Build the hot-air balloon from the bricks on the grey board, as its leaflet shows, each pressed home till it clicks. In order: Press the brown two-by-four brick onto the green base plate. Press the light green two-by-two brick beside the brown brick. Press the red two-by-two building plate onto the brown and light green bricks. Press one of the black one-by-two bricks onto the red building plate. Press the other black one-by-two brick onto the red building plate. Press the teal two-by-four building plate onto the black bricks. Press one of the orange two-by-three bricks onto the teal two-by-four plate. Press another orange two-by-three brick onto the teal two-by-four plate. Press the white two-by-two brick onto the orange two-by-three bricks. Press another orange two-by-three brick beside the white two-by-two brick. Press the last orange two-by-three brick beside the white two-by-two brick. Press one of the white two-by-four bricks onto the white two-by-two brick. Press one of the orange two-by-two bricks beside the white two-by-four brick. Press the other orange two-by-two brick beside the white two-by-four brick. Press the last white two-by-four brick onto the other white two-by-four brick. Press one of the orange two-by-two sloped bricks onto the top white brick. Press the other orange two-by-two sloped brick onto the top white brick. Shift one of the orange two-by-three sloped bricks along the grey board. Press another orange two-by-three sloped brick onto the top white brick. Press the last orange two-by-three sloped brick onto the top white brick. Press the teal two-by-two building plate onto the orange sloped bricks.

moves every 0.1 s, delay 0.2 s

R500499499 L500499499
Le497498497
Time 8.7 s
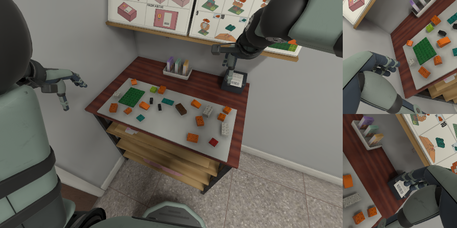C552 R547574350500600500514500599081t513490603i518589604m503590605r489590602e572510262 L426578329500600501486501401080t513510603i518411604m503411605r489410602e468506268

Le492494489
L500500498e487491484
Le488492485
hold
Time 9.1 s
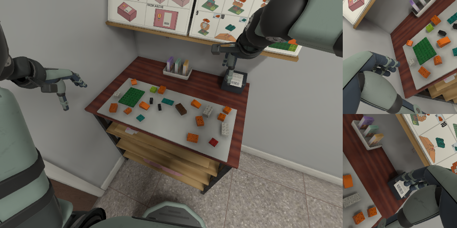C552 R547573350500600500514500599081t513490603i518589604m503590605r489590602e572510262 L426578329500600501486501401080t513510603i518411604m503411605r489410602e464503264

hold
hold
B500500499
B500501493
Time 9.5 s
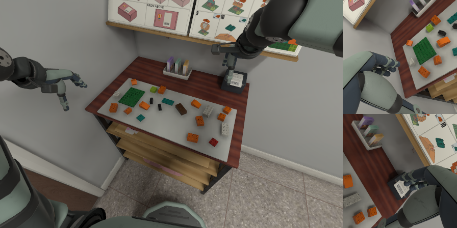C552 R547574350500600500514500599081t513490603i518589604m503590605r489590602e572510262 L426578329500600501486501401080t513510603i518411604m503411605r489410602e463502262

B499503482
B498506469
B498508457
B498510447
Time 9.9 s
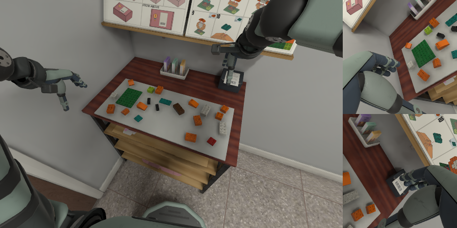C552 R547574350500600500514500599081t513490603i518589604m503590605r489590602e572510262 L426578329500600501486501401080t513510603i518411604m503411605r489410602e463502262

B498511438
B497512430
B497513425
B497514422
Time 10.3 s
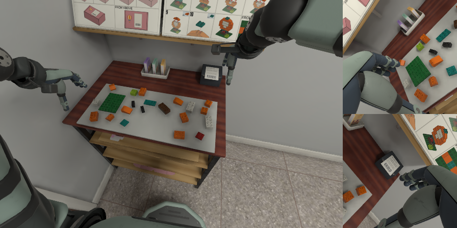C552 R547574350500600500514500599081t513490603i518589604m503590605r489590602e572510262 L426578329500600501486501401080t513510603i518411604m503411605r489410602e463502262

B497515422
B497514422
B497513426
B497512430
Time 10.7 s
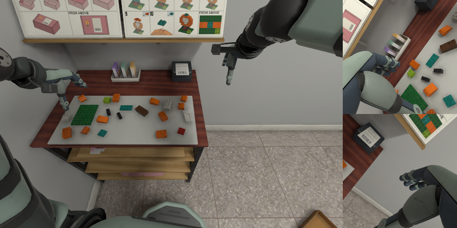C552 R547573350500600500514500599081t513490603i518589604m503590605r489590602e572510263 L426578329500600501486501401080t513510603i518411604m503411605r489410602e463502262

L501499499 B497512438
B498510446
B499508457
B499505468
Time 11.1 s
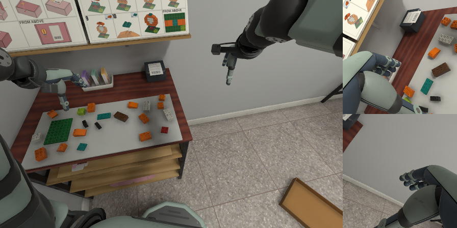C552 R547574350500600500514500599081t513490603i518589604m503590605r489590602e572510263 L426578329500600501486501401080t513510603i518411604m503411605r489410602e463502262

B499503481
B499501492
hold
hold
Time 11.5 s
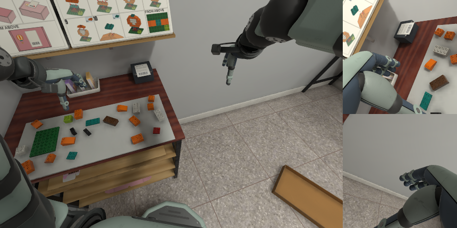C552 R547574350500600500514500599081t513490603i518589604m503590605r489590602e572510262 L426578329500600501486501401080t513510603i518411604m503411605r489410602e463502262

hold
hold
hold
Lm500501500
Li498500500m500516499r500509501
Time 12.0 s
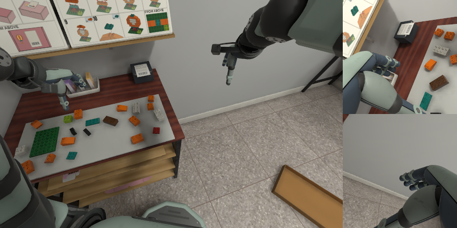C552 R547574350500600500514500599081t513490603i518589604m503590605r489590602e572510262 L426578329500600501486501401080t513510603i518411604m503411605r489410602e463502262

Li497500500m500537488r500536496
Li496500500m501547468r502554473
Li497500500m502536463r502545457
Lm501517472r502522461
Li499500500
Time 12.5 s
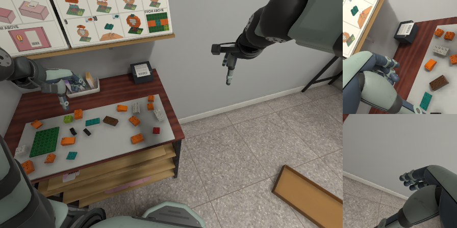C552 R547574350500600500514500599081t513490603i518589604m503590605r489590602e572510262 L426578329500600501486501401065t513510603i514411604m504454585r490456589e463502262

Lm500502494
Li500501500m500500496r500499496
L500507502500501500500t500497501i500504501
L500519506500502500500t500493501i500507501
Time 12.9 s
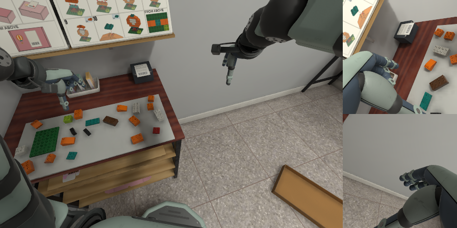C552 R547574350500600500514500599081t513490603i518589604m503590605r489590602e572510262 L426578329500600501486501401060t513511603i513411604m505464565r491467558e463502262

L500532511500504500500t500491499i500509497
L500542515500505500500t500489494i500510492
L500547517500506500500t500489489i500510488
L500549518500506500500t500489488i500509490
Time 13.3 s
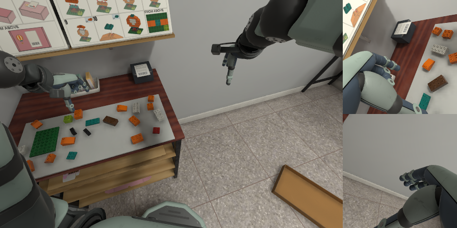C552 R547574350500600500514500599081t513490603i518589604m503590605r489590602e572510263 L426588333500600501482501402047t513502604i513421604m505463562r491466556e458505272

L500548518500506500500t500495493i500503494
L500548517500506500500t500496495i500503497
L500547517500506500500t500498500i500502499r500500499
L500548517501506500500t500490499i501510497m501500498r500500498e485535537
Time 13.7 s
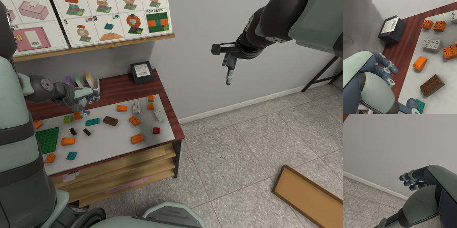C552 R547574350500600500514500599081t513490603i518589604m503590605r489590602e572510262 L426609341500600500473500404031t513491592i513431592m505463562r491466556e449515288

L500541515501505501500t500499499i500501500m501500500r501500500
L501532511500503501500t500495498i500505499m500500499r500500499
L501518506500502500500t500504499i499495501m500500501r500500501
L501506501
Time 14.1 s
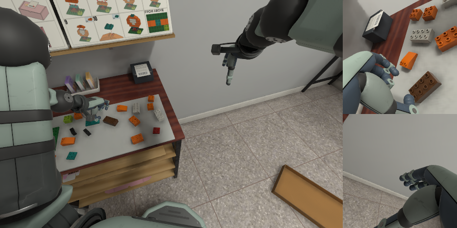C552 R547574350500600500514500599081t513490603i518589604m503590605r489590602e572510262 L426628348500600500465500406023t513486591i514436591m506463562r492466555e444528301

hold
hold
L500499499
hold
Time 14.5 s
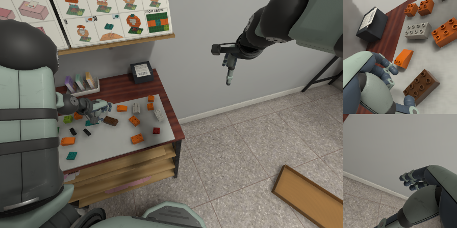C552 R547574350500600500514500599081t513490603i518589604m503590605r489590602e572510262 L426631349500600500464500407028t513489590i513433591m505463562r492466556e443529302

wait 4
L501499499
L501498498
hold
hold
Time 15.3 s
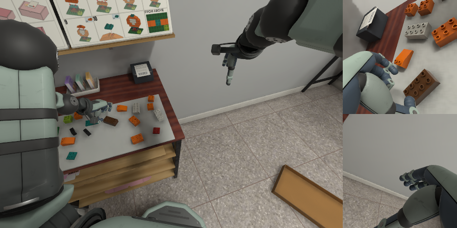C552 R547574350500600500514500599081t513490603i518589604m503590605r489590602e572510262 L426631349500600500464500407028t513489590i513432591m505463562r492466556e443529302

L501500499
L501505501
L502511502500499500500
L501515502
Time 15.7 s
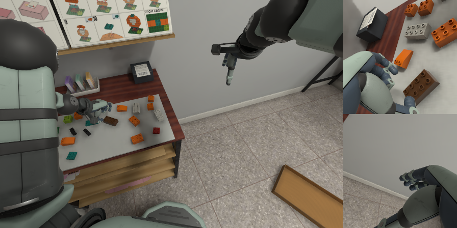C552 R547574350500600500514500599081t513490603i518589604m503590605r489590602e572510262 L426632349500600500464500407028t513489590i513432591m505463562r492466556e443530302

L501516502501499500500t500498500i500502500
L501517501
L501516500t500496499i500504499m500500498r500500498
L501513499t500498500i500502500m499500500r500501500
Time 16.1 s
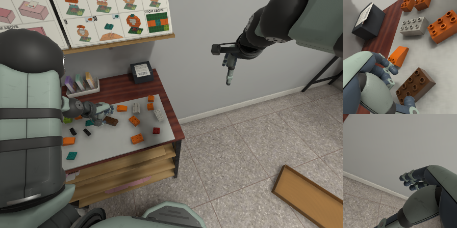C552 R547574350500600500514500599081t513490603i518589604m503590605r489590602e572510262 L427639351500600500466500406027t513488590i513434591m505463562r492466556e441535305

L501509498t501495500i501505500m500500501r500500501
Lt501493501m500500501r500500501
L500501499t501491500i500505500
Lt501494500i500504501
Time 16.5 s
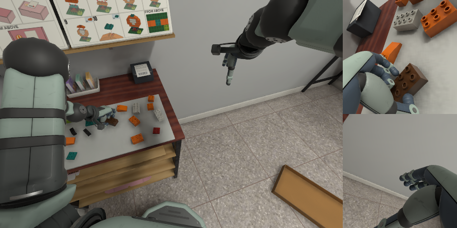C552 R547574350500600500514500599081t513490603i518589604m503590605r489590602e572510262 L427643351500600500466500406019t514483590i514438591m505463563r492466556e441538307

Lt500504500i500501500
Lt500501499i501505498m500500498r500500498
Lt500496498i502508497m500500497
Lt500493497i501508497r500500497
Lt500490497i501509497m500500497
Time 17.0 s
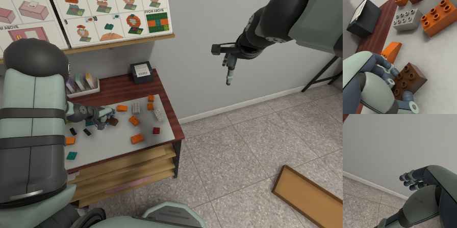C552 R547574350500600500514500599081t513490603i518589604m503590605r489590602e572510262 L427643351500600501466501406017t514482591i514441591m505463561r492466555e440538307

L500497498500499500500t501488497i502511497r500500498
L496488497499495500500t501487496i502512496m500500497r500500498
L490479495499490500500t501487496i502513495r500500498
L482480491500483501500t501486495m500500497r500500498
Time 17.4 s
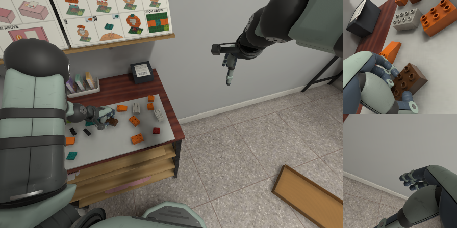C552 R547574350500600500514500599081t513490603i518589604m503590605r489590602e572510262 L426643350500600500467500406016t514481591i515442591m505463558r492466552e441537306

L476485488500476501500i502514494r500500498
L472489488500472500500
L471490488501472500500m500500498r500499498
L471491487500472501500
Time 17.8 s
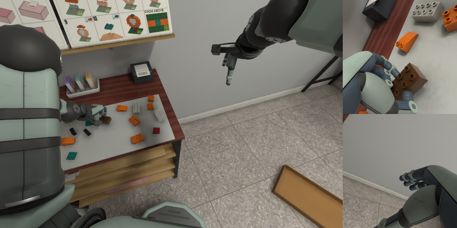C552 R547574350500600500514500599081t513490603i518589604m503590605r489590602e572510262 L418636347500600499495499400016t514481591i514442591m505463555r492466550e443530302

L472491487500472501500
L472492488500472501500
L472493487500472501500m500499499r500499499e513501501
L471494487500472501500e512504503
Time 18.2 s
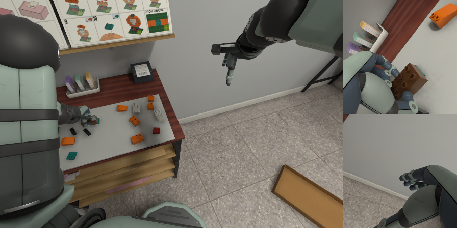C552 R547574350500600500514500599081t513490603i518589604m503590605r489590602e572510262 L406632342500600500536500407016t514481591i514442591m505463553r492465548e446527300

L471496487500472501500
L472497488500472500500
L472498488501472500500
L471500487501471501500
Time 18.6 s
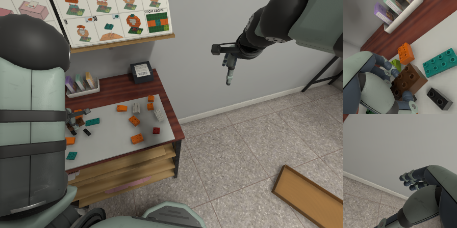C552 R547574350500600500514500599081t513490603i518589604m503590605r489590602e572510262 L393630337500600499570500429016t514481591i514442591m505462553r491464547e449528301

L472501487500471501500
L472502488500472501500
L472503488500472500500
L471504487500472500500
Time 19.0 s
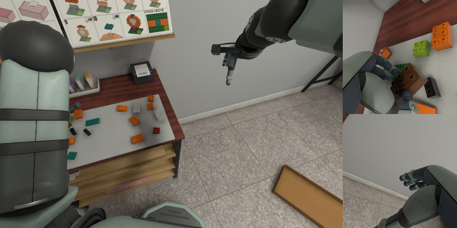C552 R547574350500600500514500599081t513490603i518589604m503590605r489590602e572510262 L381631332500600500593500464016t514481591i514442591m505462553r492464547e447531304

L471504487500472501500
L472504487500472501500
L474505488500473501500
L480510490500480501500
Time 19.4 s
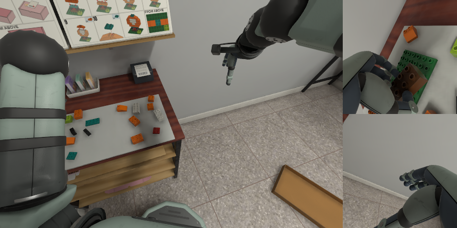C552 R547574350500600500514500599081t513490603i518589604m503590605r489590602e572510262 L368633327500600500600500504016t514481591i514442591m505462553r492464547e440536306

L487514494500488500500
L495510497500494500500
hold
hold
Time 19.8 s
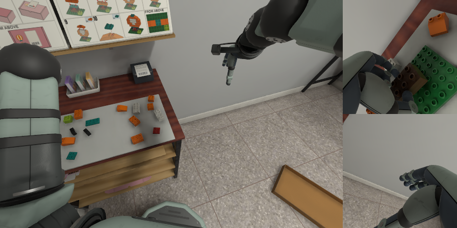C552 R547574350500600500514500599081t513490603i518589604m503590605r489590602e573510262 L361638324500600499595500530016t514481591i514442591m505462553r492464547e433542308

hold
hold
L500499499
hold
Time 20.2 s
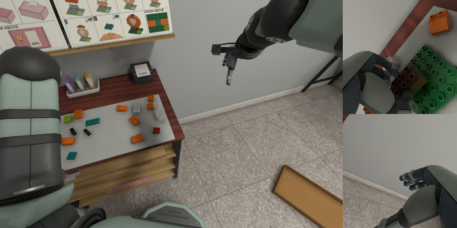C552 R547574350500600500514500599081t513490603i518589604m503590605r489590602e572510262 L361638324500600499595500531016t514481591i514442591m505462553r492464547e433542308

hold
L500501499501500500500
L499503500502501500500
L499505500
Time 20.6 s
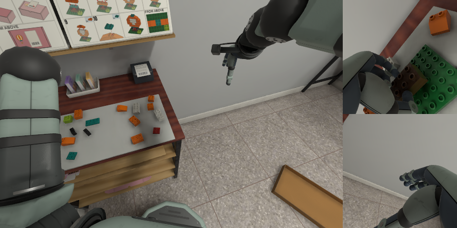C552 R547574350500600500514500599081t513490603i518589604m503590605r489590602e572510262 L360638324500600500595500531016t514481591i514442591m505462553r492464547e433542308

L499505500501501500500
L500503500501500500500
L501502500
L501502499
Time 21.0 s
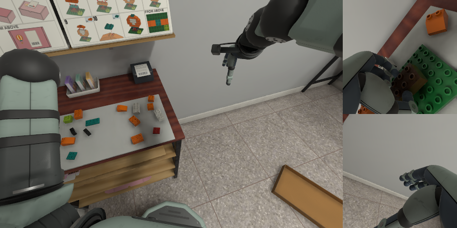C552 R547574350500600500514500599081t513490603i518589604m503590605r489590602e572510262 L360641324500600502595499530016t514481591i514442591m505462553r492464547e432544308

L501503498
L501505498
L501507498
L501509499
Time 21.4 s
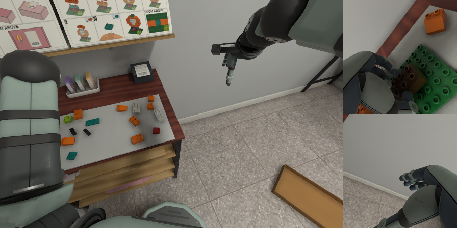C552 R547574350500600500514500599081t513490603i518589604m503590605r489590602e572510262 L359641325500600502595500530016t514481591i514442591m505462553r492464547e431544308

L501511499
L501512498
L501513498
L501512498
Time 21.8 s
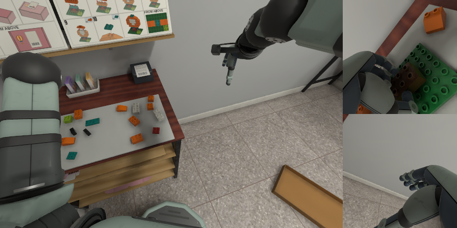C552 R547574350500600500514500599081t513490603i518589604m503590605r489590602e572510263 L359643325499600502595500530017t514481590i514441591m505462552r492464547e431546309

L501514498
hold
hold
L501514499
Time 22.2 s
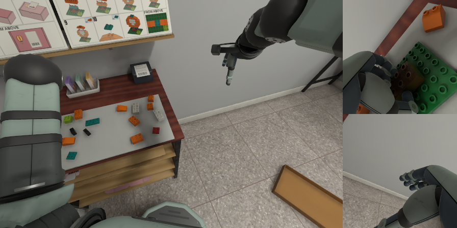C552 R547574350500600500514500599081t513490603i518589604m503590605r489590602e571510263 L359644325499600502595501530017t514481590i514442591m505462552r492464547e430547310

L501515499
L501515499
hold
hold
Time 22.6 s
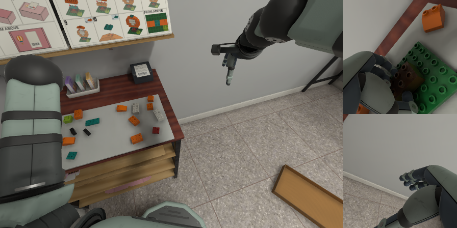C552 R547574350500600500514500599081t513490603i518589604m503590605r489590602e571510263 L358644325498600502595501530017t514481590i514442591m505461552r492464547e430547310

L501507499t500493498i501507498
L500500499t501500500i500501500m500500501e503498500
L500499499t500501500i500499500
L500498499t500501500
L501497499t500501500i500499500
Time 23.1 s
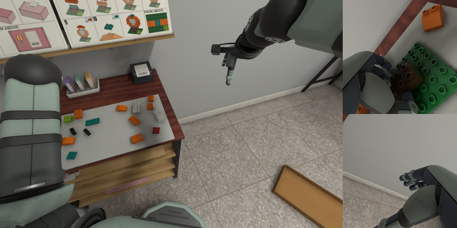C552 R547574350500600500514500599081t513490603i518589604m503590605r489590602e572510262 L360643325500600501595500530017t514482591i514441591m505462552r492464547e432546309

L501494499t500502500i500498500
L501484500500503500500t498506500i499494500r500500501
L502473503500506500500t499508500i499492500m500501504r500501504
L505470508501515500500t499505500i499494500m500500505r500502505
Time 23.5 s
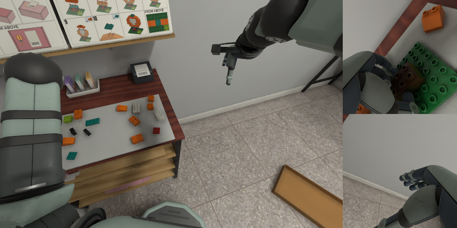C552 R547573350500600500514500599081t513490603i518589604m503590605r489590602e572510262 L360642325500600502596499530021t514484591i514439591m505461552r492464547e432544308

L508474513501523499500t500501500m500502506r500502505
L510483516500527499500m500501506r500501504
L509491517500528500500m500501505r500500503
L509497517500529500500
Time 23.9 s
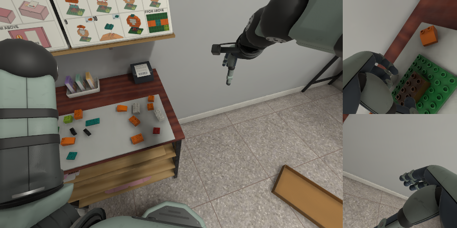C552 R547574350500600500514500599081t513490603i518589604m503590605r489590602e572510262 L362631329501600502600499505029t513489591i513432591m505463558r492466553e436536305

L509500516500528500500
L510502516500528500500r500500501
L510502516500528500500e494503500
L510502516501528499500e491505500
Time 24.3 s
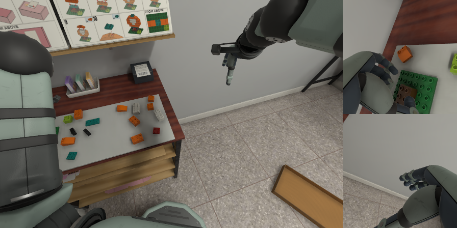C552 R547574350500600500514500599081t513490603i518589604m503590605r489590602e572510262 L366630337502600501593499464028t513489591i513432591m505463562r492466555e435534304

L510504516501528499500e487506500
L510504517500528500500
L509504516500528500500
L510504516500528500500
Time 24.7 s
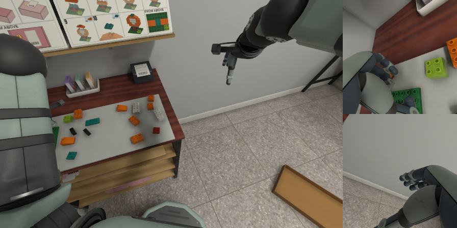C552 R547573350500600500514500599081t513490603i518589604m503590605r489590602e572510262 L370631344502600501570499429028t513489591i513432591m505463562r492466555e430536304

L510504515501527500500
L508504513501523500500
L506503509500517500500
L504501504500509500500
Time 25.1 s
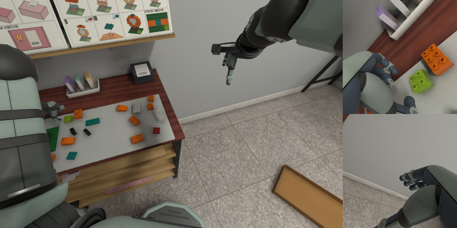C552 R547573350500600500514500599081t513490603i518589604m503590605r489590602e572510262 L374633351502600500537500407028t513489591i513432591m505463562r492466555e423540303

hold
hold
hold
hold
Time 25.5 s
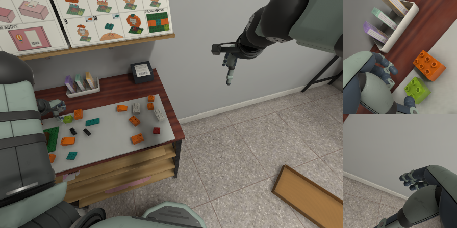C552 R547573350500600500514500599081t513490603i518589604m503590605r489590602e572510262 L375634353502600500526500403028t513489591i513432591m505463562r492466555e422541303

L499505499500499501500
L499511499500498501500t500498500i500502500
L499516499500498501500
L500516499t501495499i501505499m500500498r500500498
L500513498t500497500i500502500m500500501r501500500
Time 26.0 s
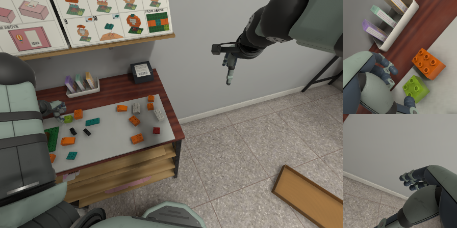C552 R547573350500600500514500599081t513490603i518589604m503590605r489590602e572510262 L374637353501600500528500404027t513488591i513433591m505463562r492466555e421544305

L501509498t501495500i501505500m500500501r500500501
L501504499t501493500i500504500m500500501r500500501
Lt501492500i500505500
Lt501497500i501505500
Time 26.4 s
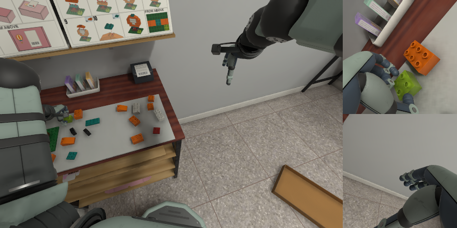C552 R547573350500600500514500599081t513490603i518589604m503590605r489590602e573510262 L374643353501600500528500404020t513483591i514437591m505463563r492466556e420547305

Lt499503499i500503499
L501499499t500500499i501506498m500500498r500500498
Lt500494497i501508496m500500497
Lr500500497
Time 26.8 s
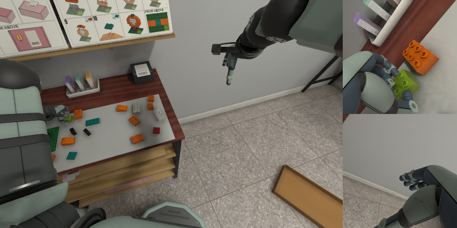C552 R547573350500600500514500599081t513490603i518589604m503590605r489590602e572510262 L374643353501600500528500404018t514482591i514440591m505463562r492466556e420547305

Lt501490497i501509497m500500497
L501498498500499501500t501489497i502511497r500500498
L498494492500493501500t501488496i502513496m500500497r500500498
L496488485500486501500t501487496r500500498
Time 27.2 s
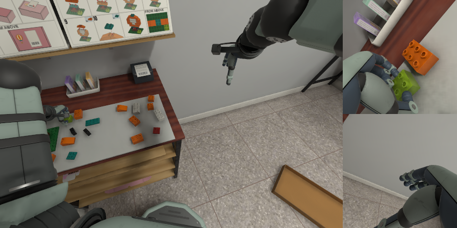C552 R547573350500600500514500599081t513490603i518589604m503590605r489590602e572510262 L374643353500600500528500404016t514481590i514441591m505463559r492466552e421547306

L493483479500479501500i502514494m500500497r500500498
L491481475500474500500r500500498
L490481473500472500500
L489482472500472501500t501486495m500500498r500499498
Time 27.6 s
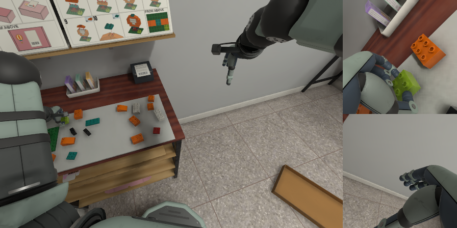C552 R547573350500600500514500599081t513490603i518589604m503590605r489590602e573510262 L371638346500600500550500413016t514481591i514442592m505463556r492466550e426539304

L489484473500472501500e519488499
L490485473500471501500
L490486473500471500500
L490487473500472500500m500499499r500499499
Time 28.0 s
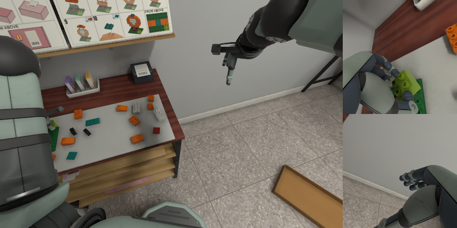C552 R547573350500600500514500599081t513490603i518589604m503590605r489590602e572510262 L367632335500600500581500441016t514481591i514442592m505463554r492465548e433533303

L489490472500472501500
L490493473500472501500
L490497474500471500500
L490501474500471500500
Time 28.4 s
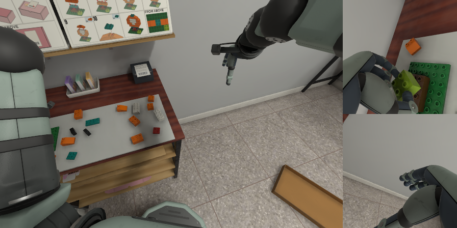C552 R547574350500600500514500599081t513490603i518589604m503590605r489590602e572510262 L362627324500600500598500479016t514481591i514442592m505462553r492464547e436531302

L490511473500472501500
L491521475500475501500
L494526483500484500500
L497524492500493500500
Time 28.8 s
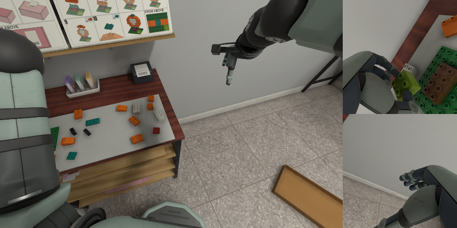C552 R547574350500600500514500599081t513490603i518589604m503590605r489590602e572510262 L357630313499600500598501521016t514481591i514442592m505462552r492464547e432535304

L500514498500498500500
L501504499
hold
hold
